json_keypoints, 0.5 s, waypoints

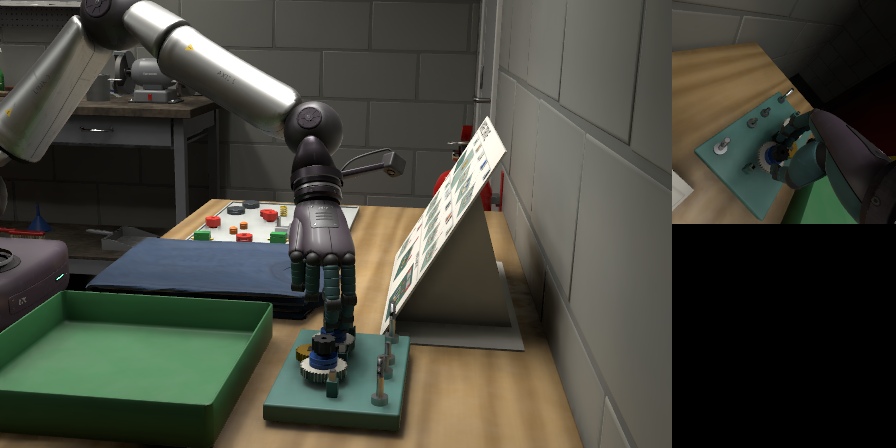R 630 -172 73, -1 1 -100, 26 -97 -1, 33, tips 15 23 124, 24 71 126, 6 71 125, -10 41 63, -21 40 57. Base. Camera 735 -1097 412, -11 97 -24, 99 12 2
{"arm": {"points": [631.2, -172.7, 193.1, 623.4, -146.0, 73.4, 637.2, -197.3, 72.9], "thumb": [14.6, 22.8, 124.4], "index": [23.8, 70.8, 125.6], "middle": [5.9, 71.1, 125.2], "ring": [-9.8, 40.7, 63.1], "little": [-21.4, 39.8, 57.4]}, "base": [0.0, 0.0, 0.000]}

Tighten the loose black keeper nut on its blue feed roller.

{"arm": {"points": [629.8, -171.4, 192.9, 603.5, -162.8, 73.1, 654.5, -179.5, 72.7], "thumb": [14.8, 22.7, 124.4], "index": [23.9, 71.2, 125.6], "ring": [-9.8, 40.7, 65.4], "little": [-21.4, 39.9, 58.9]}, "base": [-0.1, -0.1, 0.000]}
